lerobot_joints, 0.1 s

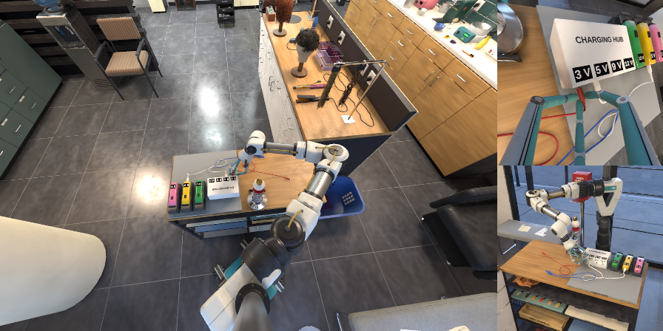R joints 78 83 -88 118 105 -58 14, 484 -321 49, 14 50 -86, 96 15 25, 10, tips 0 -10 200, 14 8 200, -7 3 200. Torso joints 369. Base. Head -42 60. Camera 49 -56 1027, 37 -33 -87, -67 -74 0
{"j1.pos": 77.8, "j2.pos": 83.2, "j3.pos": -88.0, "j4.pos": 117.5, "j5.pos": 105.5, "j6.pos": -57.6, "j7.pos": 14.0, "grip.pos": 6, "thumb_x.pos": 0.0, "thumb_y.pos": -10.5, "thumb_z.pos": 199.8, "index_x.pos": 14.4, "index_y.pos": 8.4, "index_z.pos": 200.1, "middle_x.pos": -6.6, "middle_y.pos": 2.7, "middle_z.pos": 200.3, "t1.pos": 368.6, "forward.pos": 0.0, "left.pos": 0.0, "turn_left.pos": 0.0, "pan.pos": -42.1, "tilt.pos": 60.0}

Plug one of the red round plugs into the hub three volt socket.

{"j1.pos": 77.8, "j2.pos": 83.2, "j3.pos": -88.0, "j4.pos": 117.6, "j5.pos": 105.5, "j6.pos": -57.6, "j7.pos": 14.0, "grip.pos": 0, "thumb_x.pos": 0.0, "thumb_y.pos": -7.0, "thumb_z.pos": 198.8, "index_x.pos": 9.1, "index_y.pos": 5.2, "index_z.pos": 198.3, "middle_x.pos": -1.1, "middle_y.pos": 0.7, "middle_z.pos": 197.8, "t1.pos": 368.6, "forward.pos": 0.0, "left.pos": 0.1, "turn_left.pos": 0.0, "pan.pos": -42.0, "tilt.pos": 60.0}
